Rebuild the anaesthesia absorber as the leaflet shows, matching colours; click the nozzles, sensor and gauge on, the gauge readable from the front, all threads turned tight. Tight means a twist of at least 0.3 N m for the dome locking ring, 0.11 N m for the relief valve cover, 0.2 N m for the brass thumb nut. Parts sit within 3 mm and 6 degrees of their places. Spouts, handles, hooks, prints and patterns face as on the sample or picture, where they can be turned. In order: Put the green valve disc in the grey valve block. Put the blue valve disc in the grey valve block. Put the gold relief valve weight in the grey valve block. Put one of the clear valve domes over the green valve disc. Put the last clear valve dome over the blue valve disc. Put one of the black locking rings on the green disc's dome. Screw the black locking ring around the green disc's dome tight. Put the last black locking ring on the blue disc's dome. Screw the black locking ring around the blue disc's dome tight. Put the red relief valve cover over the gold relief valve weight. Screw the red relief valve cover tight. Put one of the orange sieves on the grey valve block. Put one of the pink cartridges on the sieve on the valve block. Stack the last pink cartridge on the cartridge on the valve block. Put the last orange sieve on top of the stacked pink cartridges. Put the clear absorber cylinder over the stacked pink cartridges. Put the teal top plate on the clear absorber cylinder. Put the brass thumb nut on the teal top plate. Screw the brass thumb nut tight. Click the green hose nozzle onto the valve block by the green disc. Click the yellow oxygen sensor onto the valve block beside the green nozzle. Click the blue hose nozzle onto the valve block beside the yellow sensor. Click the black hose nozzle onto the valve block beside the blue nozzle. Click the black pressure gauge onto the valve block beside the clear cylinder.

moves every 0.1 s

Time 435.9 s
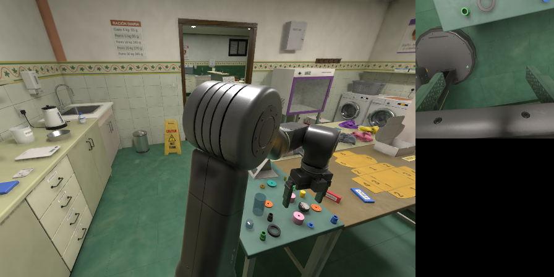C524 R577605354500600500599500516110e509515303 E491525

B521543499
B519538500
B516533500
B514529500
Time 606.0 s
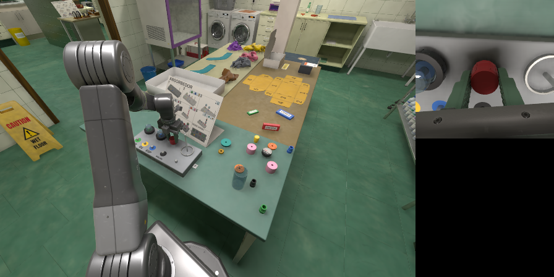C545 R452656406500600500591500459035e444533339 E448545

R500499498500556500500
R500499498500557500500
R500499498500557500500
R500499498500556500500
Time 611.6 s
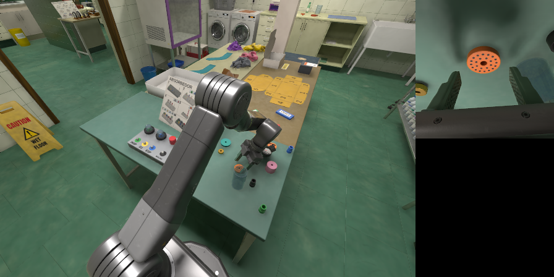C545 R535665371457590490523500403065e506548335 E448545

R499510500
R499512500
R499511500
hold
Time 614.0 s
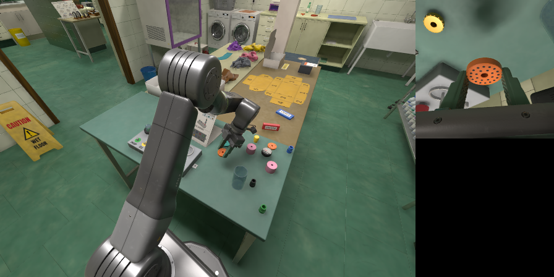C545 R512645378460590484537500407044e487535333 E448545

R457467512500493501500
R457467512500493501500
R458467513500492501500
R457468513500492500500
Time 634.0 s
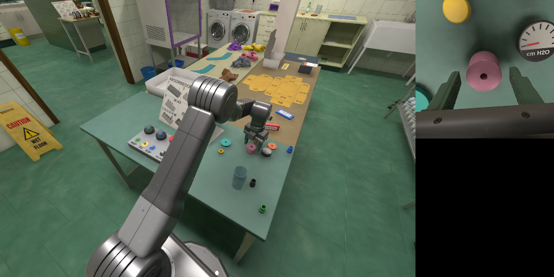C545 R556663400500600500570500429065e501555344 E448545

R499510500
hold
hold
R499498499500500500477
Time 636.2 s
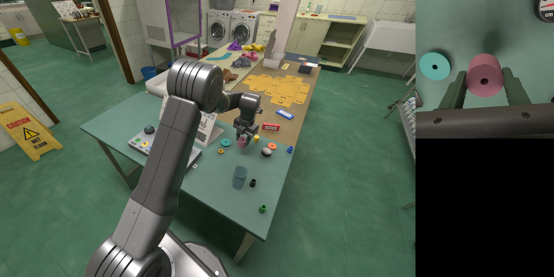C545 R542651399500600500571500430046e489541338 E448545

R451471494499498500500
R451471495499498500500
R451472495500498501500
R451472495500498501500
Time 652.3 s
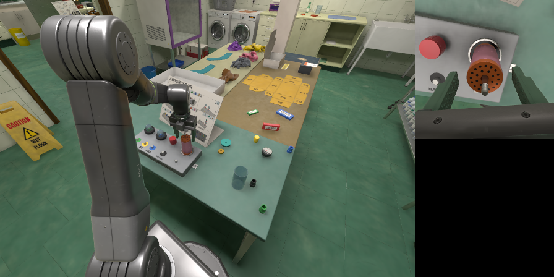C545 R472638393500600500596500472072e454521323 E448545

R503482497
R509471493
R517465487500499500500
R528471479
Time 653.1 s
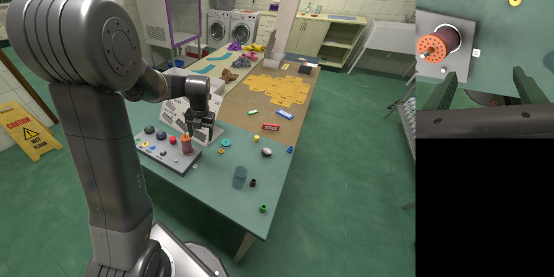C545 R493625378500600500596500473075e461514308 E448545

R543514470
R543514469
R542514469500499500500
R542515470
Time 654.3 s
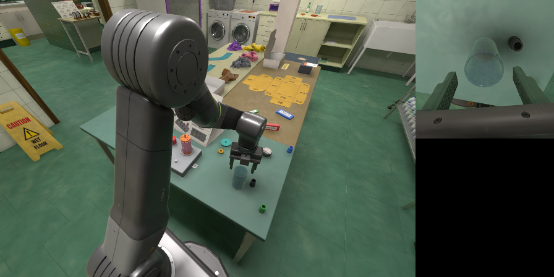C545 R533641350500600500597500475075e482518308 E448545

hold
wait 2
R498499500
hold
R498500500
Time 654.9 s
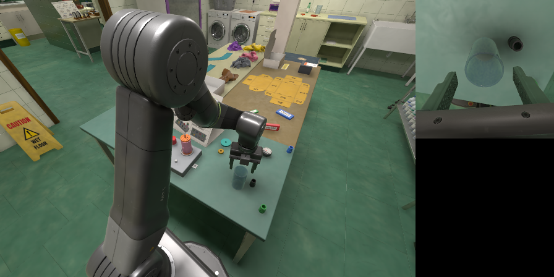C545 R533641351500600500597500475075e481517308 E448545

hold
hold
R499499500
R499504500
R499514500
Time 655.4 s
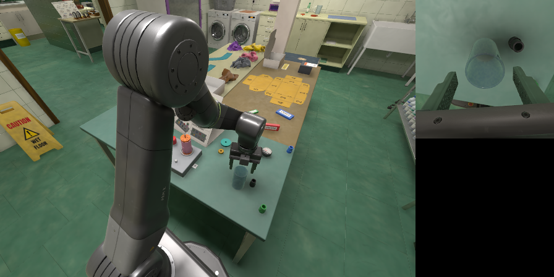C545 R532643351500600500597500475075e482518309 E448545

R499522499
R499524499
R499518499
R499508499
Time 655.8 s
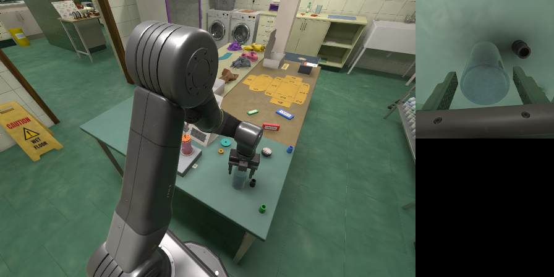C545 R532651351500600500597500475075e485521314 E448545

R499501500
hold
R499500500500500500478
hold
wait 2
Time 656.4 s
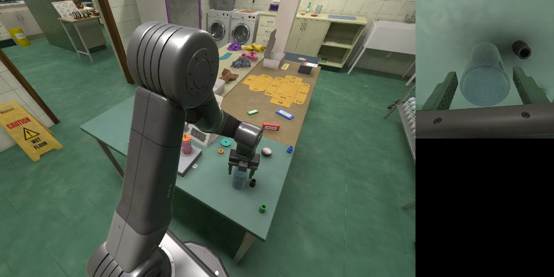C545 R532652351500600500597500475075e486522314 E448545

hold
hold
hold
R499499499500500500494
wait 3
R497491501
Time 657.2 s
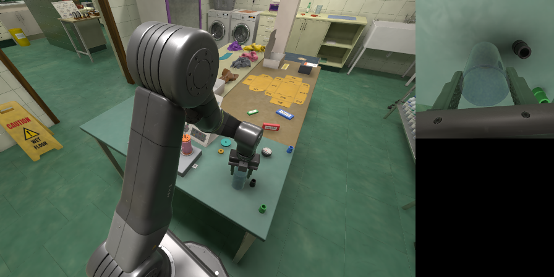C545 R532651351500600500597500475057e485522314 E448545

R494481504
R485471510501498500500
R474467516500497500500
R465466522500496500500
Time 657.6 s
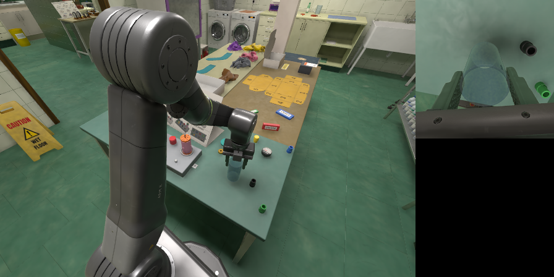C545 R525639356500600500598500478057e478517309 E448545

R461467525500496500500
R460467526500496500500
R460468527500496500500
R460468527500495501500
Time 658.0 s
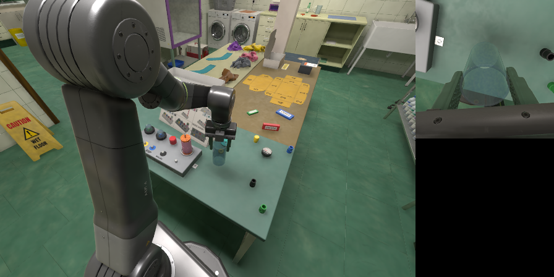C545 R508625368501600500599499484057e467513305 E448545

R461468526500495501500
R461468526500496500500
R460468526501496500500
R460468526501496501500
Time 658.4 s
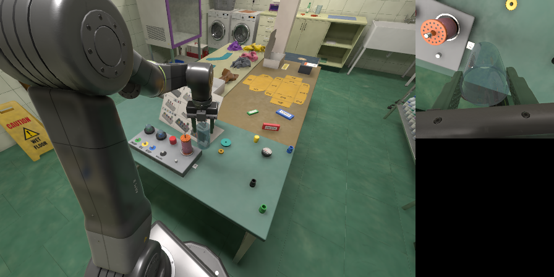C545 R491611379501600500600499491057e460511303 E448545

R460470526500496501500
R460479526500496500500
R461489525500496500500
R469500520500497501500
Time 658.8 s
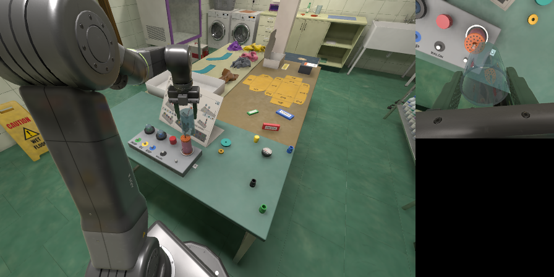C545 R477604389501600500600499496057e455512305 E448545

R480506513501498501500
R491506505
hold
R500499499500500500500
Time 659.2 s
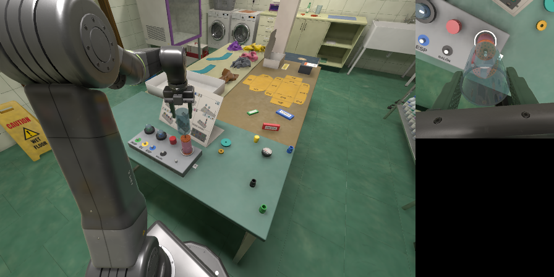C545 R471606393500600500600500498057e453513308 E448545

hold
R500501499
R500507499
R501514499
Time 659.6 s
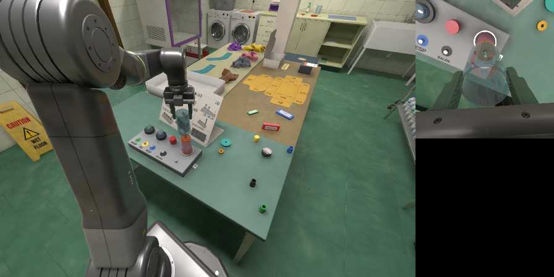C545 R471607393500600500600500498057e453513309 E448545

R501520499
R500523498
R499521498
R499518499
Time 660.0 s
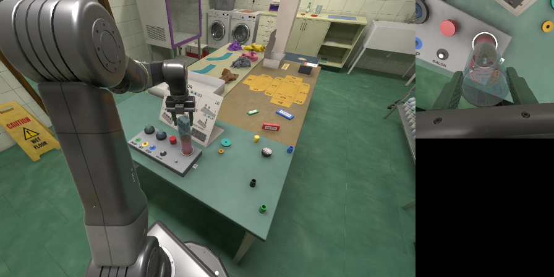C545 R472617393500600500600500498057e453515312 E448545

R500522499
R500530499
R500535499
R499535499
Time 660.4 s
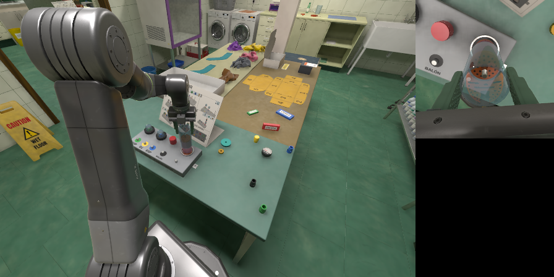C545 R472631393500600500600500498057e453518318 E448545

R499528499
R500520499
R500510499
hold
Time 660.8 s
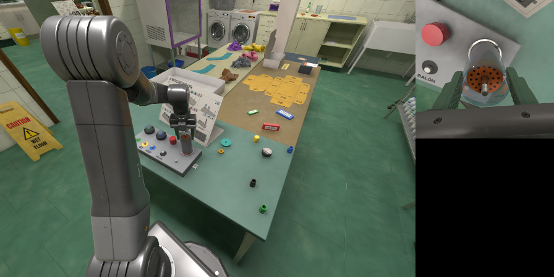C545 R472638393500600500600500498057e454521323 E448545

hold
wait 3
R501499498
hold
hold
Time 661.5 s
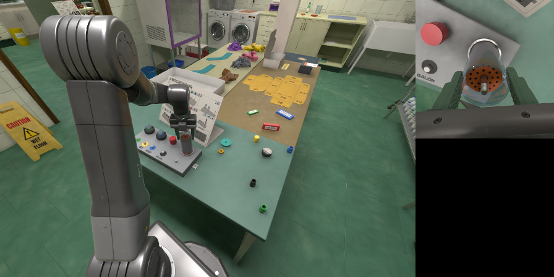C545 R472638393500600500600500498057e454521323 E448545

hold
R499503499
R499506499
R499505499
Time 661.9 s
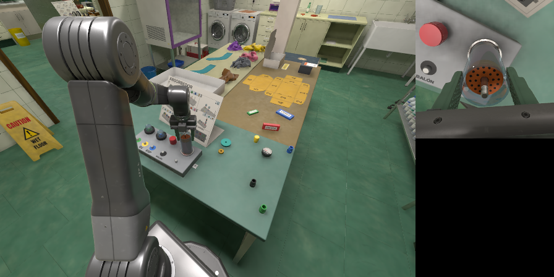C545 R472640393500600500600500498057e454521324 E448545

hold
hold
hold
R500502500
R500504500
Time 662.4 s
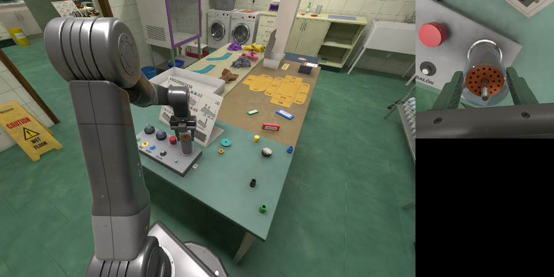C545 R472641393500600500600500498057e454521324 E448545

hold
hold
hold
R500500499500500500515
hold
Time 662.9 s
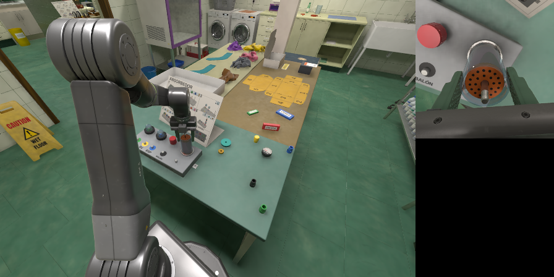C545 R472641393500600500600500498057e454522325 E448545

hold
hold
hold
hold
R500494499
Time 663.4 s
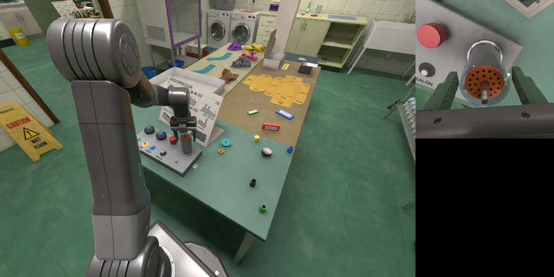C545 R472641393500600500600500498072e454522325 E448545

R500485499
R500473499500500500504
R502460499
R513459504500496500500
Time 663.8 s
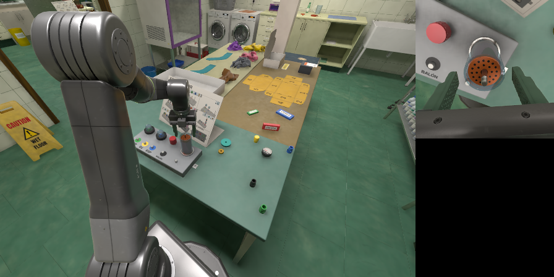C545 R472633393500600500600500498072e454518319 E448545

R530470512500490500500
R543489518500486500500
R548506520500484500500
R548519519500483500500
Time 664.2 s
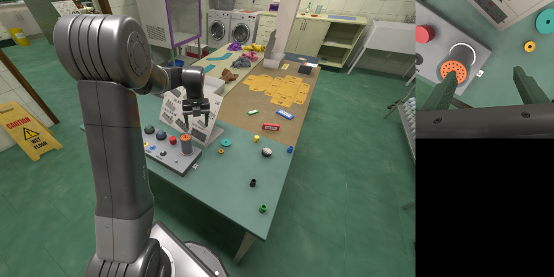C545 R488625400500600500599500516076e460521323 E448545

R545526518500483499500
R543530518501484499500
R542531517501484499500
R540535516500484500500
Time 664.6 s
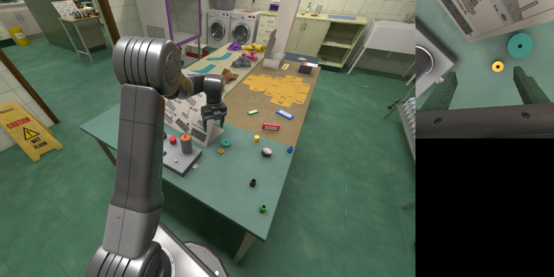C545 R505635407500600500593500537076e471532336 E448545

R535540514500484500500
R529544511501484500500
R523544509501485499500
R517539507501488499500
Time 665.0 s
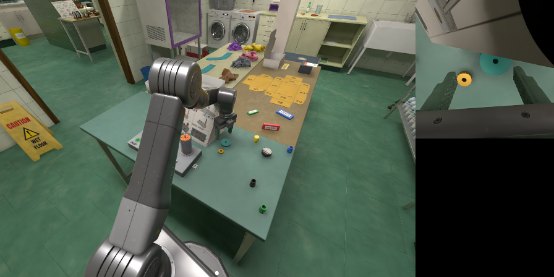C545 R520655413500600500580501560076e480546347 E448545

R511529504501492499500
R506517501501496500500
R501506500
R500500500500500500500
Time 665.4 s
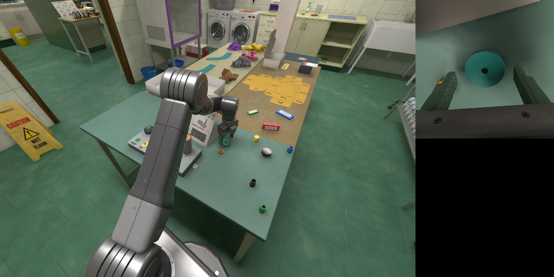C545 R524664414500600500575500566076e483551350 E448545

hold
hold
R499505499
R499510499
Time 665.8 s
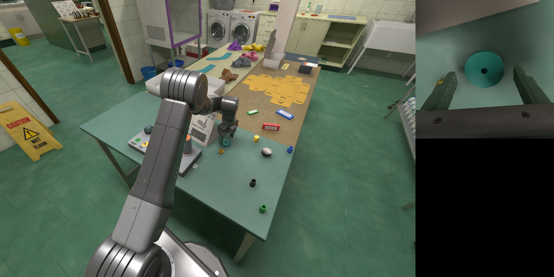C545 R524664414500600500575500566076e483552351 E448545

R499513499
R499511499
R499507499
R500502500
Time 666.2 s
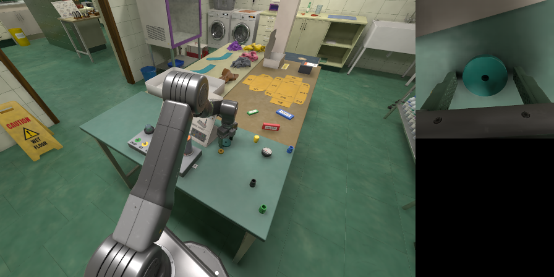C545 R524670414500600500575500566076e483554352 E448545

hold
R500499499500500500460
R499499499500500500460
R499499499500500500460
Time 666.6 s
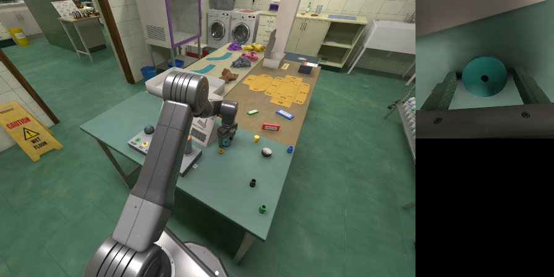C545 R524670414500600500575500566075e483555352 E448545

R499499499500500500460
R500499499500500500460
R500499499500500500490
R500499499500500499490
R499499499500500499490
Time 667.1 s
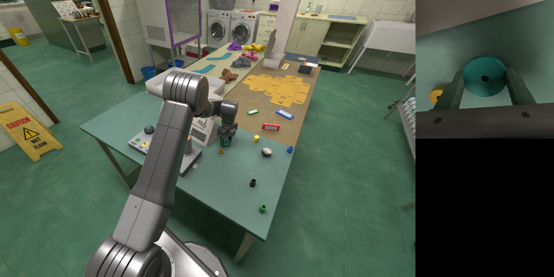C545 R524670414500600500575500566054e483554352 E448545

hold
hold
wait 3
R499492499
R498483497
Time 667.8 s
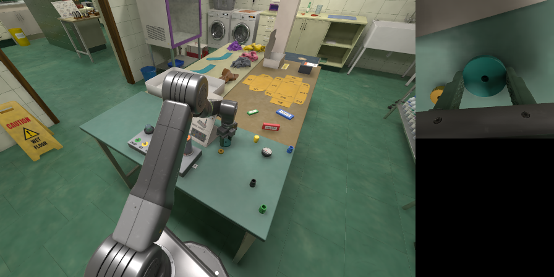C545 R523669414500600500575500566054e483554352 E448545

R493472492501497500500
R488464487500495500500
R482459482500494500500
R478459479500492501500
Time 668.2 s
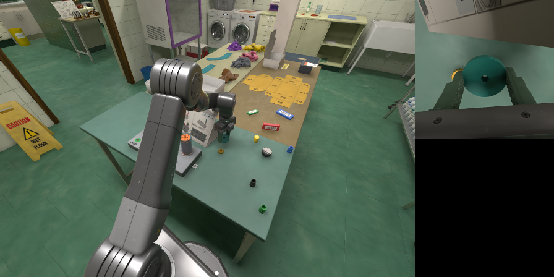C545 R519655409501600500571499571054e479542344 E448545

R475460479500492501500
R472461479499492500500
R468464479499491500500
R464467480500491500500
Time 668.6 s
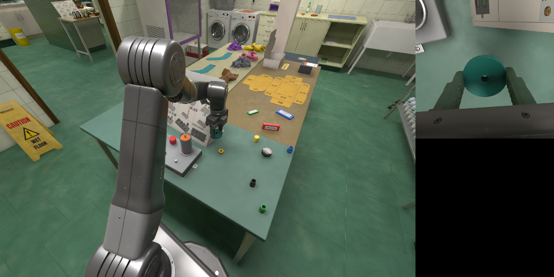C545 R507639401500600500561500579054e470529332 E448545

R462470482500492500500
R460471484500492500500
R458472487499492501500
R457474489499492501500
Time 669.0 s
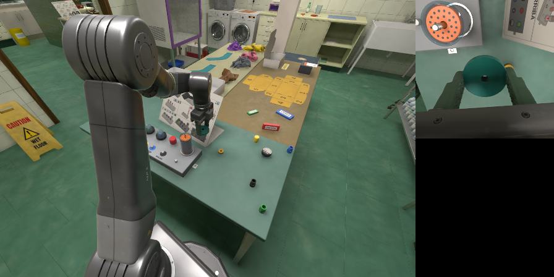C545 R490626394500600500551500586054e461519320 E448545

R457483493500492500500
R460494496500492500500
R469503498500494500500
R480507499500497501500
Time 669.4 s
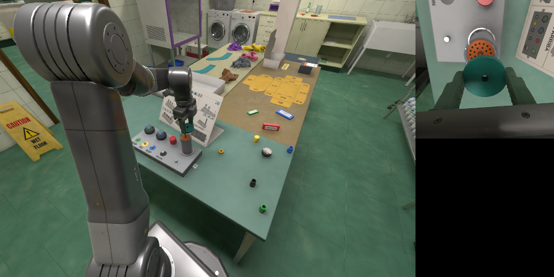C545 R474623393500600500541500591054e454516316 E448545

R490505499
R497502499500499500500
hold
hold
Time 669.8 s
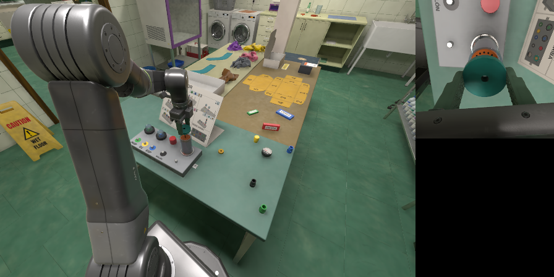C545 R472624393500600500540500592054e453517316 E448545

R500502499
R501505499
R501507499
R500506498
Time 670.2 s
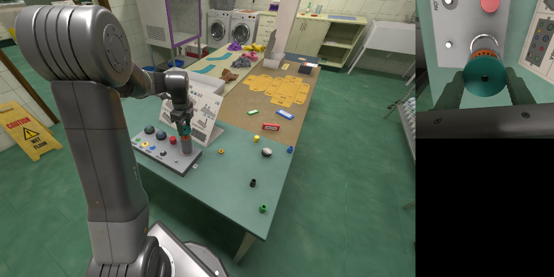C545 R472626393500600500540500592054e453517317 E448545

hold
hold
hold
R500506500
